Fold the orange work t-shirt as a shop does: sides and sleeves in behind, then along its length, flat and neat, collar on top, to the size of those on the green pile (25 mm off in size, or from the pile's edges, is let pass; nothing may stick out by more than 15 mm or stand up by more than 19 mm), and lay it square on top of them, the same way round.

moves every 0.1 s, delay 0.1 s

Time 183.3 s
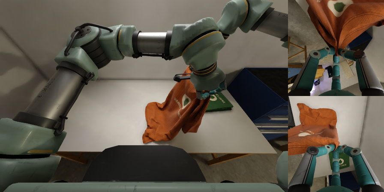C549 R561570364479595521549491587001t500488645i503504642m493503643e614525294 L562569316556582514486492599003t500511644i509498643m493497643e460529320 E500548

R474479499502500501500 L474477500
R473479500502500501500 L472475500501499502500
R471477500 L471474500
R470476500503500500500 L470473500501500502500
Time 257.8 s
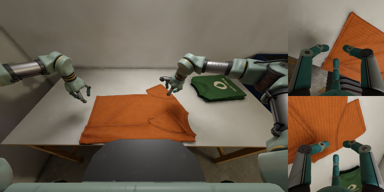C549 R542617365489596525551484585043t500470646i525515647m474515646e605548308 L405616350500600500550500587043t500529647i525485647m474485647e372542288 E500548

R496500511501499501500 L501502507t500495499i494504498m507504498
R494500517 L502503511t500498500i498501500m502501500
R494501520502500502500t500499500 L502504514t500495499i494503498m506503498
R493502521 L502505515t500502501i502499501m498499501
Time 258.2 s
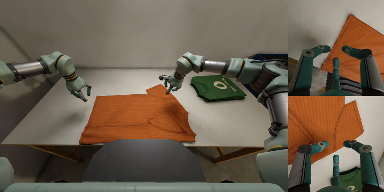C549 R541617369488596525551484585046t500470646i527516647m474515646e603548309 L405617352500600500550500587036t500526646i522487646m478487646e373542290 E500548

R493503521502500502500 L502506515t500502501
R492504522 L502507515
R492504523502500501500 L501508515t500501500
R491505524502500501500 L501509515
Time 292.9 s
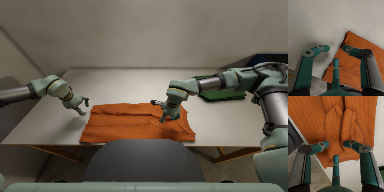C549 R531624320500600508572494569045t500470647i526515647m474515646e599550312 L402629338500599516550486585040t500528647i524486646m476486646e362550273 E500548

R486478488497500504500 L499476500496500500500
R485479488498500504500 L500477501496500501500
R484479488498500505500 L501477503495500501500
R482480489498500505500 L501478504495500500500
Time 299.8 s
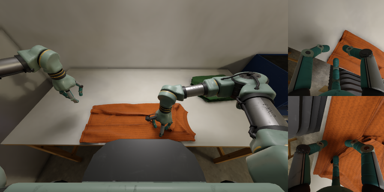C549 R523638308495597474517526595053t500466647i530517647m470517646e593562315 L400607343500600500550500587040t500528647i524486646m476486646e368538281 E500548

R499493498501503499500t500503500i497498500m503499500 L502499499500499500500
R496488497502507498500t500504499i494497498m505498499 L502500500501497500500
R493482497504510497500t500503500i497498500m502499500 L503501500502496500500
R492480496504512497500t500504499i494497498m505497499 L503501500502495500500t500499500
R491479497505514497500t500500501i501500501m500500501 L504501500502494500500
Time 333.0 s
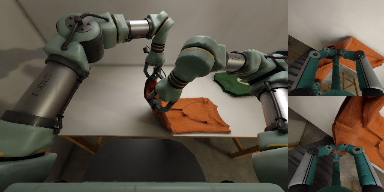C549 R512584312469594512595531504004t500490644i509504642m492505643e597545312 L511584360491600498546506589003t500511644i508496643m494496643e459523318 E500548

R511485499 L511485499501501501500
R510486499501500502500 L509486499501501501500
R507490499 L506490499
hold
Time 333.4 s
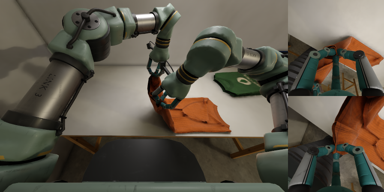C549 R516580312466593513594533504004t500490644i509504642m492505643e603544309 L515580360490599499546505588003t500511644i508496643m494496643e465521316 E500548

L500498498
hold
hold
hold
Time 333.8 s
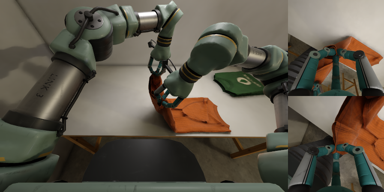C549 R517578313466593513594534504004t500490644i509504642m492505643e604543308 L515579360489599500547505588003t500511644i508496643m494496643e466521316 E500548

hold
R498499499 L497499498
R497499499
hold
hold
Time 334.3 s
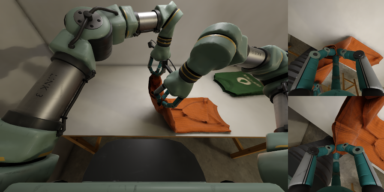C549 R517579313466593513594534504004t500490644i509504642m492505643e603543308 L515579360489599500547505588003t500511644i508496643m494496643e466521316 E500548

hold
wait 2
B500493500
B500482500
B500468500
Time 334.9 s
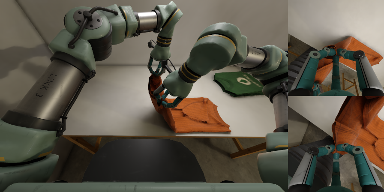C549 R517579313466593513594533504004t500490644i509504642m492505643e604543308 L515579360490599500547505588003t500511644i508496643m494496643e467521316 E500548

B500457500
B500449500
B500445500
B500444500
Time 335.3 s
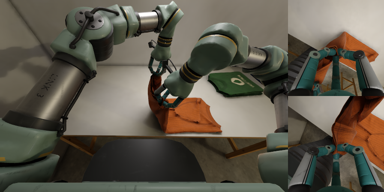C549 R518579313466593513594534504004t500490644i509504642m492505643e605543308 L516579360490599500547505588003t500511644i508496643m494496643e468521316 E500548

L496498498 B500447501
B500454501
B500463500
B500475500
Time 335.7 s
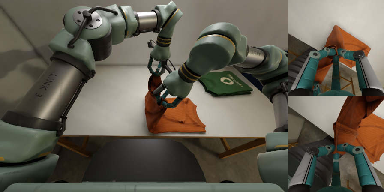C549 R516579313466593513594534504004t500490644i509504642m492505643e602543308 L515579360489599500547505588003t500511644i508496643m494496643e464520316 E500548

B500488500
hold
hold
hold
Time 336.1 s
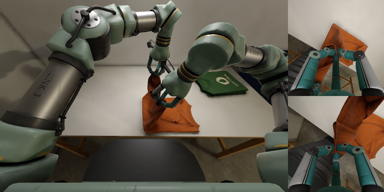C549 R516579313466593513594534504004t500490644i509504642m492505643e600543309 L514579360489599500547505588003t500511644i508496643m494496643e463520316 E500548

hold
hold
hold
hold
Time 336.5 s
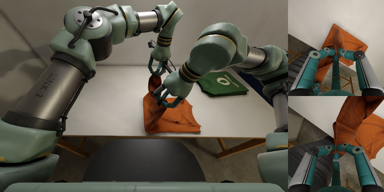C549 R517579313466593513594534504004t500490644i509504642m492505643e604543308 L516579360490599500547505588003t500511644i508496643m494496643e466521316 E500548

hold
hold
hold
hold
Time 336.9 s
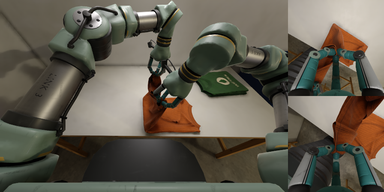C549 R517579313466593513594534504004t500490644i509504642m492505643e603543308 L515579360490599500547505588003t500511644i508496643m494496643e466520316 E500548

hold
hold
hold
hold
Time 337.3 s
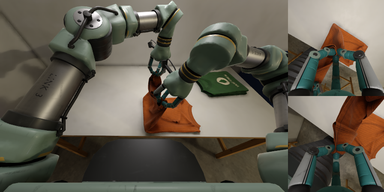C549 R517579313466593513594534504004t500490644i509504642m492505643e603543308 L515579360489599500547505588003t500511644i508496643m494496643e466520316 E500548

hold
L498499498
R498499499 L497499498
R497499499 B500498500
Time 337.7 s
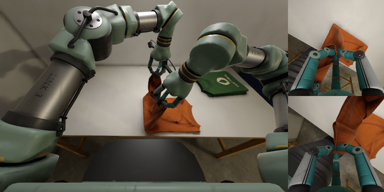C549 R517579313466593513594534504004t500490644i509504642m492505643e603543308 L515579360490599500547505588003t500511644i508496643m494496643e466520316 E500548

R495499499 L495498498 B500497500
R495499499 L495498498 B500496500
R494498498 L494499498 B500495500
R492498498 L492499498 B500494500
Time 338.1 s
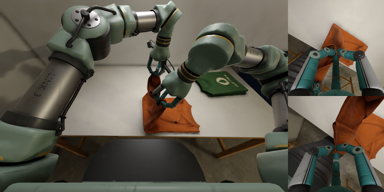C549 R516579313466593513594534504004t500490644i509504642m492505643e602543309 L514579360489599500547505588003t500511644i508496643m494496643e465520316 E500548

R491498498 L490499499 B500493500
R490499499 L489498499 B500493500
R488499499 L488498499 B500492500
R487499499 L487499498 B500491500
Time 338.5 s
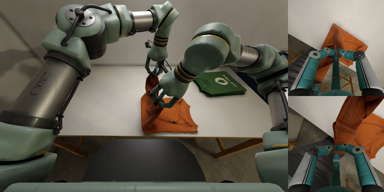C549 R513579313466593513594534504004t500490644i509504642m492505643e600543310 L511579360489599500547505588003t500511644i508496643m494496643e461520317 E500548

R486499499 L486499498 B500489500
R486499499 L485499498 B500489500
R485499499 L485498498 B500488500
R483498498 L483498499 B500488500
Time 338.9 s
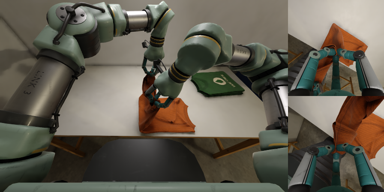C549 R509579313466593513594534504004t500490644i509504642m492505643e595542312 L507579360490599500547505588003t500511644i508496643m494496643e457519317 E500548

R481498498 L482499498 B500487500
R481498499 L481499498 B500486500
R481499499 L480499498 B500485500
R481499499 L480498499 B500485500
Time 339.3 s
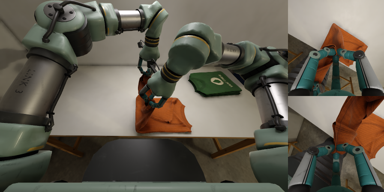C549 R504578313466593513594534504004t500490644i509504642m492505643e590541315 L502579360490599500547505588003t500511644i508496643m494496643e451518318 E500548

R480499498 L480499499 B500484499
R479499498 L478499499 B500484500
R478499498 L478499498 B500484500
R478499499 L477499498 B500483500
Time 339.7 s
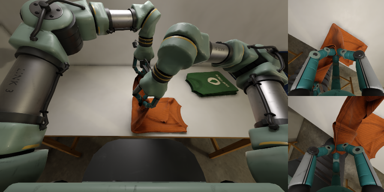C549 R497579313466593513594534504004t500490644i509504642m492505643e583541318 L495579360490599500547505588003t500511644i508496643m494496643e445517318 E500548

R477498499 L477499498 B500482500
R478498499 L478499498 B500482500
R478498499 L478498498 B500483500
R477499499 L477498499 B500483500
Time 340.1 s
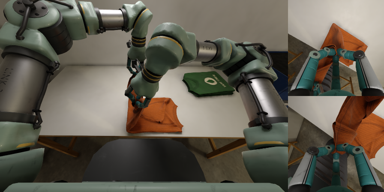C549 R490579313466593513594534504004t500490644i509504642m492505643e575540320 L488579360490599500547505588003t500511644i508496643m494496643e438517317 E500548

R476499499 L476498499 B500482500
R476499498 L476499499 B500482500
R477499498 L477499498 B500482500
R478499498 L477499498 B500482499
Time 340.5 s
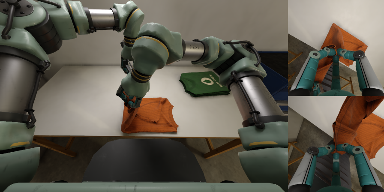C549 R482579313466593513594533504004t500490644i509504642m492505643e568539322 L481579360490599500547505588003t500511644i508496643m494496643e431516316 E500548

R477499499 L477499498 B500482499
R478499499 L478499499 B500482500
R478499499 L478498499 B500483500
R478498499 L478498499 B500483500
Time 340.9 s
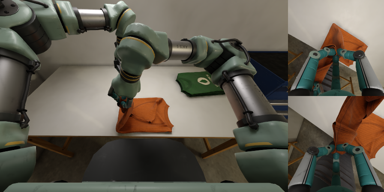C549 R475579313466593513594533504004t500490644i509504642m492505643e560538323 L473579360490599500547505588003t500511644i508496643m494496643e425516315 E500548

R478498498 L479498498 B500484500
R479498498 L479499498 B500484500
R480499498 L480499498 B500484500
R481499499 L480499499 B500484500
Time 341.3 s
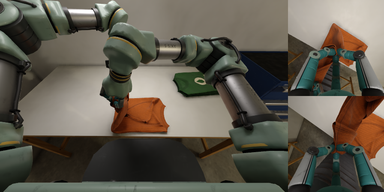C549 R468579313466593513594533504004t500490644i509504642m492505643e553537323 L466579360490599500547505588003t500511644i508496643m494496643e419516313 E500548

R482499499e482504500 L482499499 B500485500
R483499499 L483498499 B500486500
R483499499 L483498498 B500487500
R484498499 L484498498 B500487500
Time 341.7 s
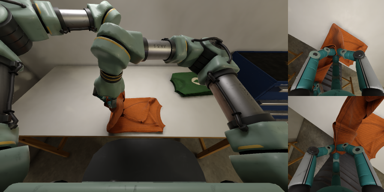C549 R461579313466593513594533504004t500490644i509504642m492505643e547537323 L460579360490599500547505588003t500511644i508496643m494496643e414516312 E500548

R485498499 L485499498 B500488500
R487498498 L486499499 B500489500
R488499499 L487499499 B500490500
R488499498 L488499499 B500490500
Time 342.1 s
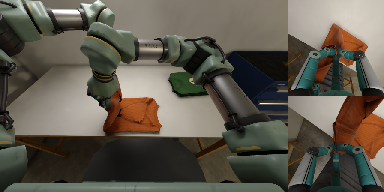C549 R456578313466593513594534504004t500490644i509504642m492505643e542537322 L454579360490599500547505588003t500511644i508496643m494496643e411516310 E500548

R489499499 L489499499 B500491500
R491498499 L491498498 B500492500
R492498499 L492498498 B500493500
R493499499 L493498498 B500494500
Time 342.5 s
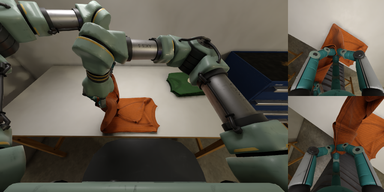C549 R452578313466593513594533504004t500490644i509504642m492505643e539537322 L451579360490599500547505588003t500511644i508496643m494496643e408516309 E500548

R494499498 L494499499 B500495500
R496499498 L496499499 B500496500
R497498498 L497498499
R498498499 B500498500
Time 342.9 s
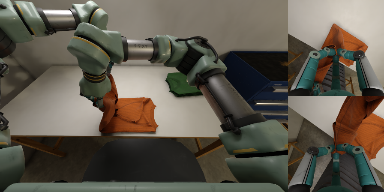C549 R450579313466593513594533504004t500490644i509504642m492505643e537537321 L448579360490599500547505588003t500511644i508496643m494496643e407516308 E500548

L499498498
hold
hold
hold
hold
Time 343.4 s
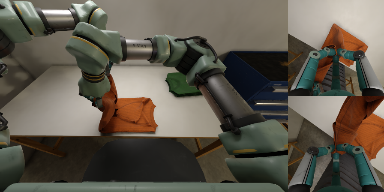C549 R450578313466593513594534504004t500490644i509504642m492505643e536536321 L448579360490599500547505588003t500511644i508496643m494496643e407516308 E500548

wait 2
R506500499500500501500 L506500499
R510502499500500502500 L510501500500500501500
R514503499 L514503501500500502500
R516504499500499503500 L516504501
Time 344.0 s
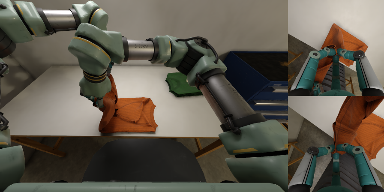C549 R451579313465593513594534504004t500490644i509504642m492505643e538537322 L449579360490599500547505588003t500511644i508496643m494496643e408516308 E500548

R517505499500499503500 L517505501499501502500
R517506499499499503500 L517505500499501502500
R517506499499500503500 L517505501500501503500
R518506499500500503500 L518506501500500503500
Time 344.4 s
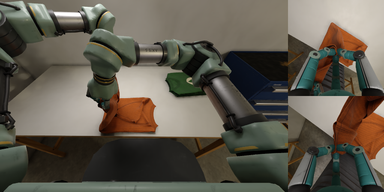C549 R456581313462592512593537505004t500490644i509504642m492505643e544540323 L454581361487599499547507588003t500511644i508496643m494496643e412517311 E500548

R518507499500500504500 L518507501500500503500
R519509499500499504500 L519508501
R519509500499499504500 L519509501500501502500
R519510500499499504500 L519509501500501503500
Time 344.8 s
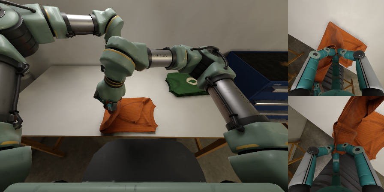C549 R461583313459590512591541505004t500490644i509504642m492505643e551545324 L459583362484599499547509588003t500511644i508496643m494496643e418517313 E500548

R519510500 L519510500499501503500
R519512499500499504500 L519511500499501503500
R519512499500500504500 L518512500499501503500
R519514499499500504500 L518513500
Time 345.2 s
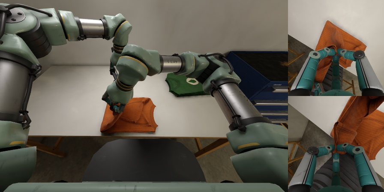C549 R467587313455589511589545506004t500490644i509504642m492505643e559550324 L465587362481598498548511587003t500511644i508496643m494496643e425519316 E500548

R518514499499500503500 L518513500500500503500
R518515499499499503500 L518515500500500503500
R518516499499499503500 L517516500
R518517499499499504500i480491487 L517517500500501503500
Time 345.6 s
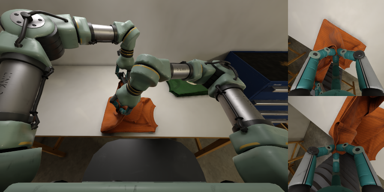C549 R472592313451587510587549505004t500490644i509504642m492505643e567556323 L471592363478598497548513587003t500511644i508496643m494496643e431522318 E500548

R517517499499500504500 L516517500
R517518499499500504500 L516518499500501503500
R516518499499500503500t500517490m523487483 L515518499500500503500
R515519500499500503500 L515519499499500503500
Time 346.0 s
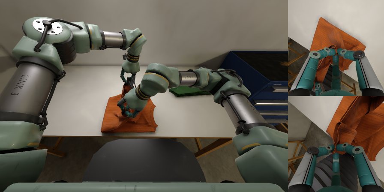C549 R478598313447585509585552505004t500490644i509503642m492505643e576564320 L476598363475597497548515587003t500511644i508496643m494496643e437526320 E500548

R514519499499499503500 L514519500499500503500
R513519499499499504500i480490486 L513518500
R512518499500500504500 L512518500500501502500
R511518499500500504500 L511518499500501502500
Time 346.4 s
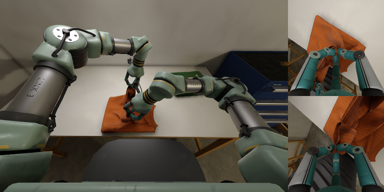C549 R483605314444583507583556505004t500490644i509503642m492505643e583571317 L481605364472596496547517586002t500511644i508496643m494496643e444531322 E500548

R510518499500500504500 L510518499500501503500
R510518499 L509518499500500503500
R509518499499500503500 L509518500500500503500
R509518500500500503500 L508518500
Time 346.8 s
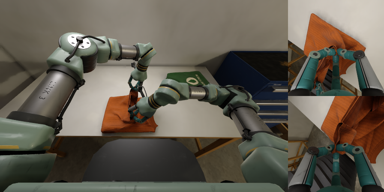C549 R486611314440580507580559505004t500490644i509503642m492505643e589577312 L484611364469595496548519586002t500511644i508496643m494496643e450535323 E500548

R508518500500499504500 L508517499500500502500
R507517500500500504500 L507516499500500502500
R506517499499500503500 L506516499499500503500
R506516499499500503500 L505515499
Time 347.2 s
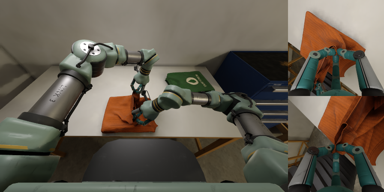C549 R489617314437578506578563505004t500490644i509503642m492505643e595583308 L487617364466594496547521586002t500511644i508496643m494496643e455540323 E500548

R505515499500500503500 L505515499500501502500
R505515499500500503500 L504514499500501502500
R503514499 L504513499
R503512499500499502500 L503512499500500502500
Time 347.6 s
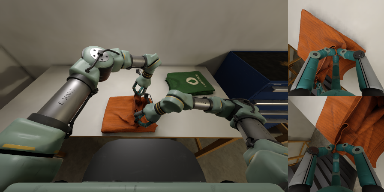C549 R491622314435575506576565504004t500490644i509503642m492505643e598588303 L489622364464593495547522585002t500511644i508496643m494496643e459544323 E500548

R502508498 L501508499
R500504499
hold
hold
